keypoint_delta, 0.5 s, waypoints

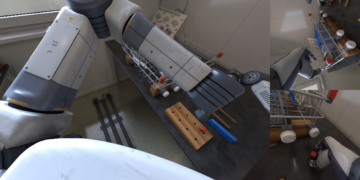R 529 495 438, -33 94 9, 28 0 96, 25, tips 15 19 125, 15 74 126, 6 44 74, -10 40 66, -21 39 60. L 135 259 310, -54 51 67, -76 6 -65, 20, tips 15 -22 124, 15 -71 126, 7 -44 74, -10 -40 66, -21 -39 60. Base. Camera 513, 0 79 62, 100 0 0

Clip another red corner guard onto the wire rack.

R500500500504499514496499486t500511500i500489500m500500500l500500500 L500500500503500503497500497t500500500i500500500m500501500r500500500l501500499 B500500500
